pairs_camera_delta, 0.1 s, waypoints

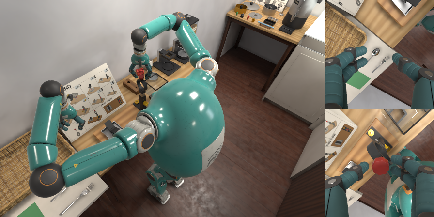R -117 -177 1079, -4 62 78, 100 -2 7, 38, tips 0 -28 146, 12 27 146, -12 27 147. L -395 81 879, -4 61 79, 99 10 -2, 44, tips 0 31 146, 12 -30 147, -12 -30 147. Base. Camera 1059, 4 -62 -79

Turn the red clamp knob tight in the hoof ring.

R: position x=+0 y=+0 z=+0 rotation rx=+1.3 ry=-13.9 rz=-17.1 grip=+1 thumb thumb_x=+0 thumb_y=+0 thumb_z=+0 index index_x=+0 index_y=+0 index_z=+0 middle middle_x=+0 middle_y=-1 middle_z=+0 | L: position x=+0 y=+0 z=+0 rotation rx=-0.4 ry=+0.0 rz=+0.0 grip=-1 thumb thumb_x=+0 thumb_y=+0 thumb_z=+0 index index_x=+0 index_y=+0 index_z=+0 middle middle_x=+0 middle_y=+0 middle_z=+0 | base forward=+0 left=-1 turn_left=+0.0
